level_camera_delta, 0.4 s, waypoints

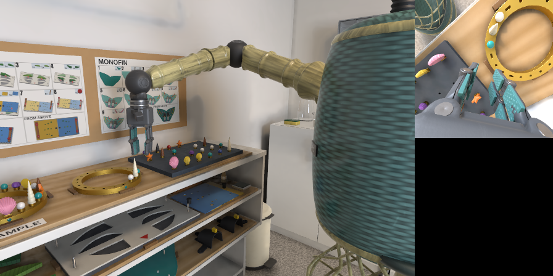R -235 238 915, 0 100 0, -100 0 9, 34. Base. Camera 1162, 0 21 98, 100 0 0

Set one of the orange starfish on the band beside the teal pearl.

R510495580500557499500 B500500500
